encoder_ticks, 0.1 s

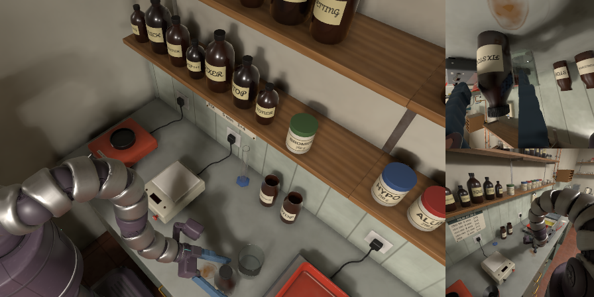R joints 62 26 -29 28 27 -21 21, 489 -442 986, 58 -57 -59, 70 72 0, 116. Torso joints 489. Camera 199 -698 2160, 44 42 -79, 69 -72 0
2756,2341,1719,2369,2351,1814,2283,116,489

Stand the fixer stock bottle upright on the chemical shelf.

2819,2388,1740,2352,2356,1756,2154,106,489
